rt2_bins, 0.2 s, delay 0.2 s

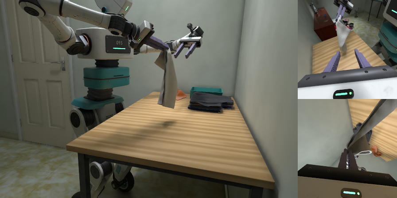R 484 -35 1153, 33 89 -31, -80 9 -59, 6. L 450 200 1117, 0 -82 -57, -100 0 0, 60. Base. Camera 997 -857 1120, -58 79 -22, 80 59 2

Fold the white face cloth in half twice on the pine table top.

0 132 127 128 132 144 118 242 128 128 128 128 128 128 135 128 128 128
